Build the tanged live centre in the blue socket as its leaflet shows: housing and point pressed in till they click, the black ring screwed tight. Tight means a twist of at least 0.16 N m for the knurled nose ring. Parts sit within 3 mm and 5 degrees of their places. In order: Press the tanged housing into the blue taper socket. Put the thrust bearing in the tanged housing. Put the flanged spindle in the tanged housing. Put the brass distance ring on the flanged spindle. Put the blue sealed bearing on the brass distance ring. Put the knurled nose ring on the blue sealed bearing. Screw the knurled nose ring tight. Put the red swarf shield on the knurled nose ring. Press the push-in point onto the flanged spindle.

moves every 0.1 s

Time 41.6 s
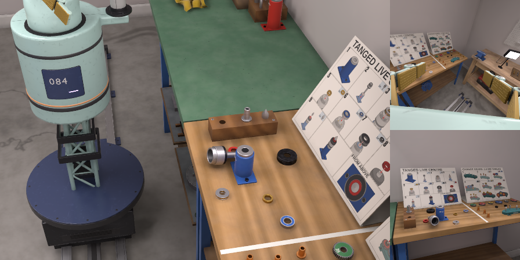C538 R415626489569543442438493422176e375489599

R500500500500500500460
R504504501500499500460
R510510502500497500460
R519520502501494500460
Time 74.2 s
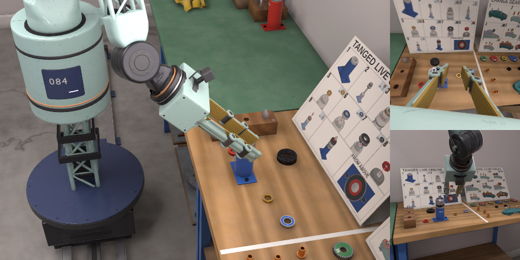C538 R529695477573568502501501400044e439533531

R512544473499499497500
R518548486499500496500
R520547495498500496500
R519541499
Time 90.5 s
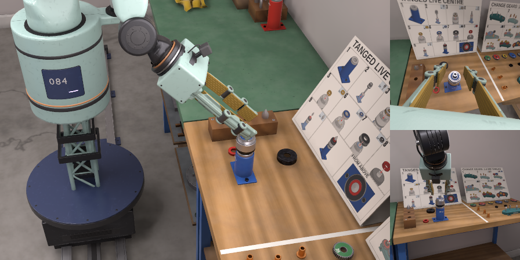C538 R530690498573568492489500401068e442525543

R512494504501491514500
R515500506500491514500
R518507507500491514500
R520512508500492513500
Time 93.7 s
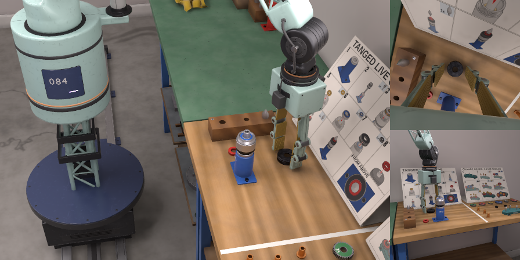C538 R561726510500600500544500410066e494555556

hold
hold
hold
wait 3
R500493499500498500500
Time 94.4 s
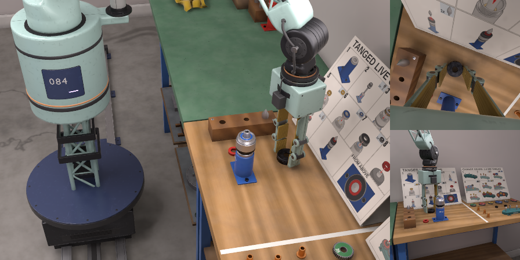C538 R561726510500600501544500410053e494555556

R500484499500494500500
R500471500500488500500
R500463500500484500500
R499459500500482501500
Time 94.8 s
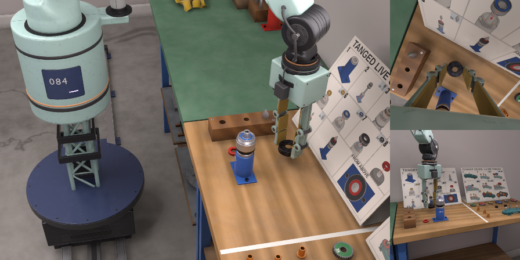C538 R560716510501600500557500418053e491549559

R497461499500481501500
R492465497500480501500
R487467494500480501500
R482471491501481501500
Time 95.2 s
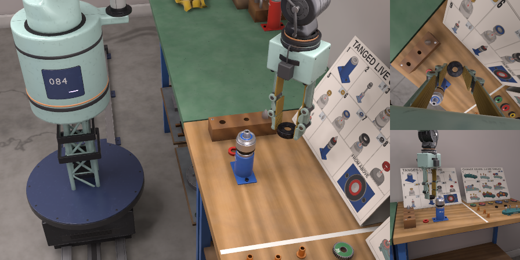C538 R558702509500600499576499435053e484540562

R478474490501481501500
R473478488501481501500
R469480487500481501500
R468482485500481501500
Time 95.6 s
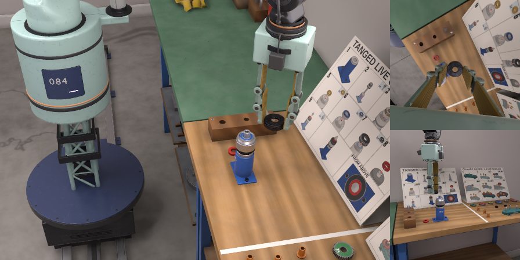C538 R547691504501600500592499462053e474532562

R467483485500481501500
R467485485500481501500
R470489487500482501500
R480498491500485502500
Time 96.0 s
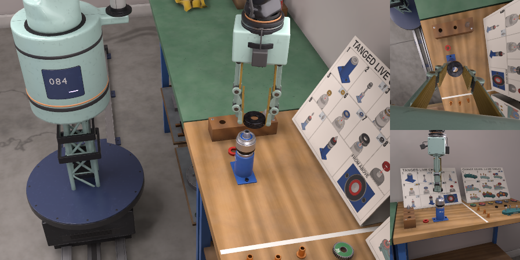C538 R533685498501600500599499489053e464526560

R489507495500489502500
R496513498500494502500
R499511500
R500505500
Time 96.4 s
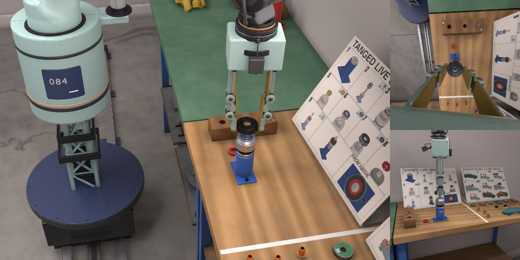C538 R530688497499600501600501500053e465527558

hold
hold
hold
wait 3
R501501500
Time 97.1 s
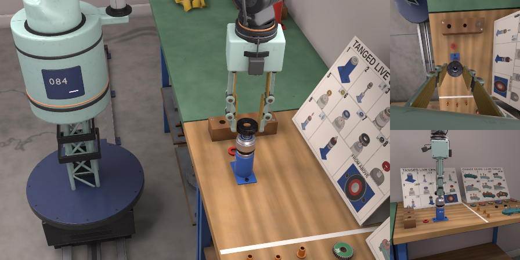C538 R530689497500600500600500499053e465528558

R501503500
R501505500
R500505500
R500505500
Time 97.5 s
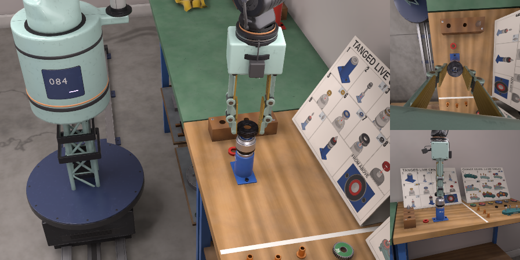C538 R530691497499600500600501499053e466528558

R500505500
R500506500
R500505500
R500505500
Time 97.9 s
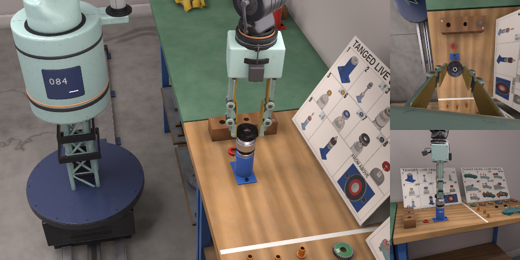C538 R530693497499600500600501499053e467530557

R500505500
R500505500
R500504500
R500503500
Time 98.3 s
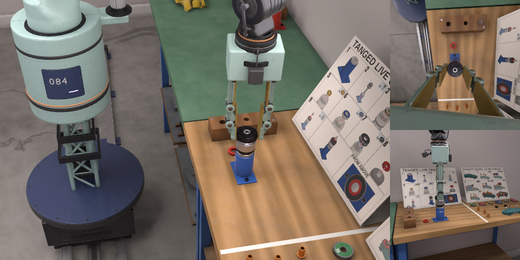C538 R530695497499600500600501499053e467530556

R500504500
R500503500
hold
hold
R500502501500516500500
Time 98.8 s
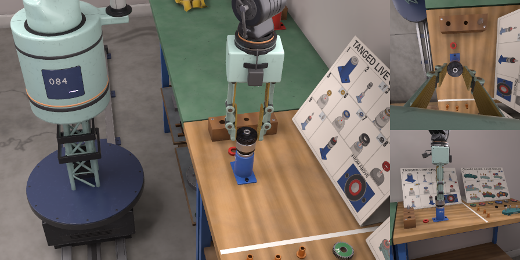C538 R530696496499600500600501499053e467531556

R500502501500533500500
R500502501500541500500
R501502500500542500500
R501502500500542500500
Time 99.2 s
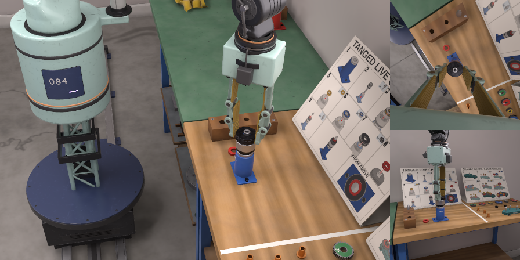C538 R530696496499600500586501449053e467531556

R501502500500542499500
R501502500500541499500
R501502500500542500500
R501502500500542500500
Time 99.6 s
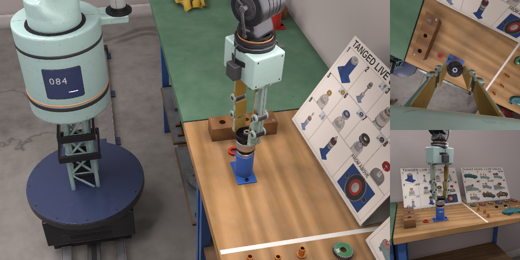C538 R530696497499600500542501409053e467531556

R501502500500541500500
R501502500499542499500
R501502500499542499500
R501502500499542500500
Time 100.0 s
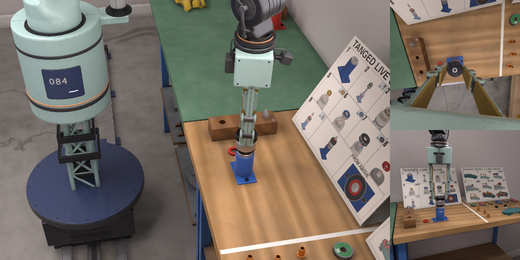C538 R530696497500600500483500402053e467531556

R502502500500539500510
R502502499500525500509
R501502499
hold
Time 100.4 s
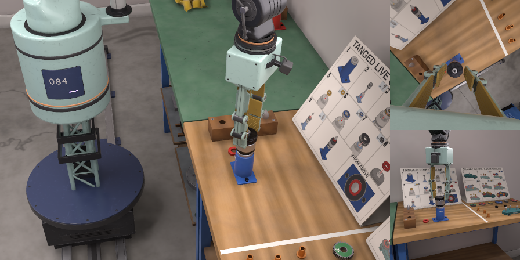C538 R531696497500600501448500415063e468531555

R500500500499497500500
R500500500500483500500
R500500500500468500500
R500500500500459500500
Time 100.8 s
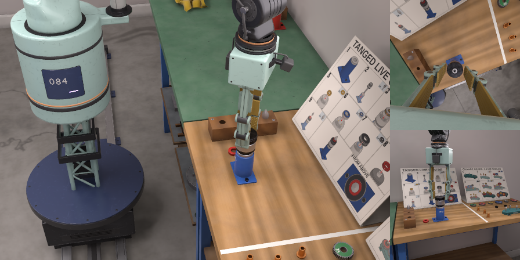C538 R530696496499600500469500405063e468531556

R500500501500457500500
R500500500500458500500
R500500499500458500500
R500500500500458500500
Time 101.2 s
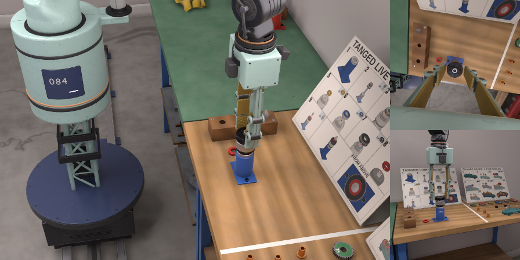C538 R530696497500600500530500405063e468531556

R500500500500458500500
R500500500501458500500
R500500500501458500500
R500501500500458500500
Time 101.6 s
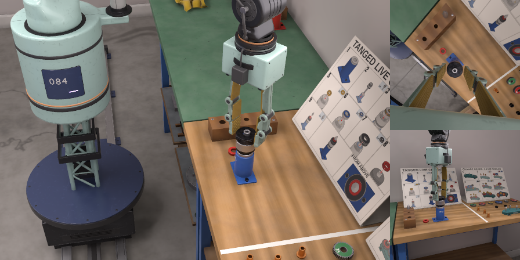C538 R530696497500600500580501440063e468531556

R500500500500458500500
R500500500500457500500
R500500500500458500500
R500499500500458500500
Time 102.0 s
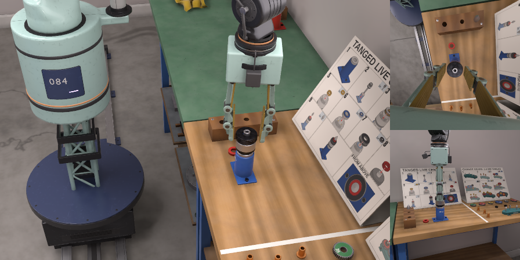C538 R530696497500600500600500498063e468531556

R500500500500458500500
R500500500500458500500
R500500500500458500500
R500500500500458500500
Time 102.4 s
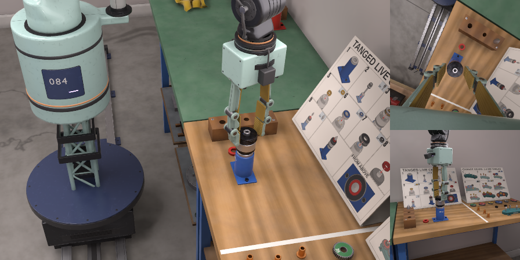C538 R530696497500600500587500550063e468531556

R500500500501458500500
R500500500500458500500
R500500500500458500500
R500500500500458500500
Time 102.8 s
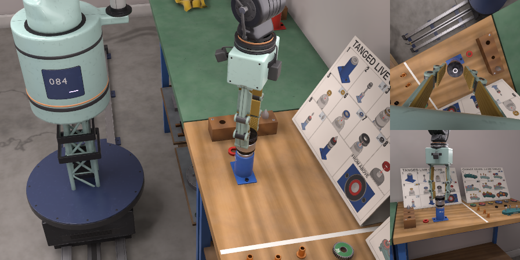C538 R530696497500600500534500594063e468531556

R500500500500458500500
R500500500500458500500
R500500500500458500500
R500500500500459500500
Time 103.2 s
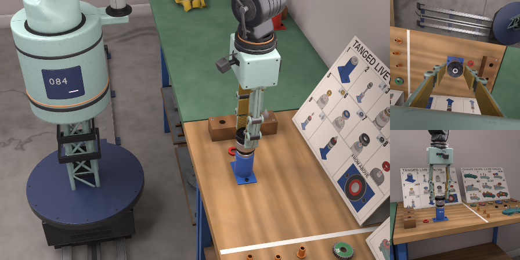C538 R530696497500600500473500596063e468531556

R500500500500458500500
R500500500500458500500
R500500500500458500500
R500500500500458500500
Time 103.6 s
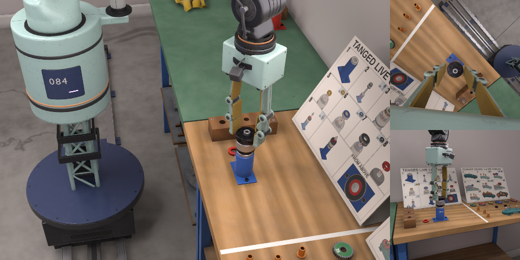C538 R530696497500600500423500563063e468531556

R500500500500458500500
R500500500500458500500
R500500500500458500500
R500500500500458500500
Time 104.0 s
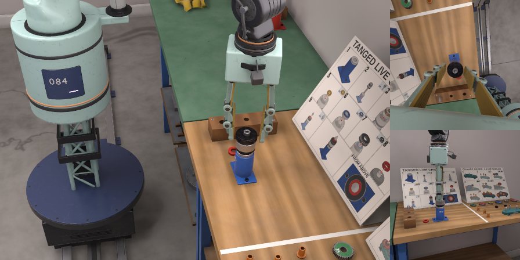C538 R530696497500600500400500506063e468531556

R500500500500458500500
R500500500500458500500
R500500500500461500500
R500500500500475500500
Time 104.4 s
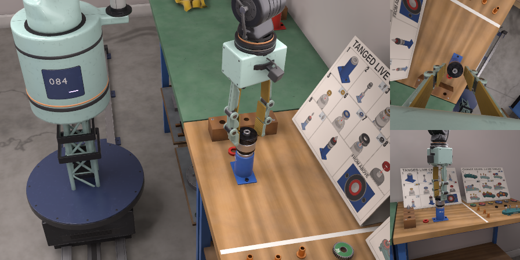C538 R530696497500600500414500448063e468531556

hold
hold
R500500500500501500482
hold
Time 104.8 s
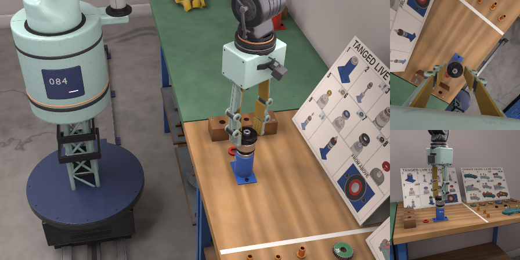C538 R530696497500600500419500442063e468531556

hold
hold
R500500500
hold
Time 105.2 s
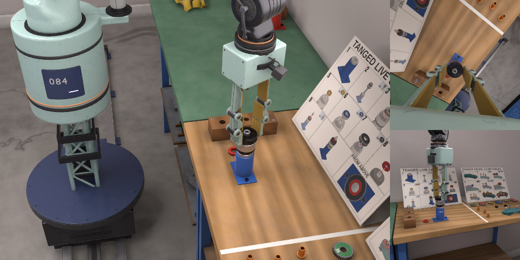C538 R530696497500600500419500442053e468531556

hold
hold
R500500500500517500500
R500500500500534500500
R500500500500542500500
